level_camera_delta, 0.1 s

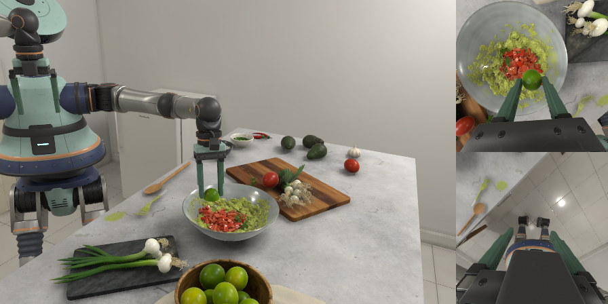R -517 263 936, 0 100 0, -94 0 -33, 80. L -33 461 845, 5 99 -16, -95 0 -30, 43. Camera 575, 1 37 93, 100 -3 0

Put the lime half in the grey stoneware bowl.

R500500500 L513526502500498499490
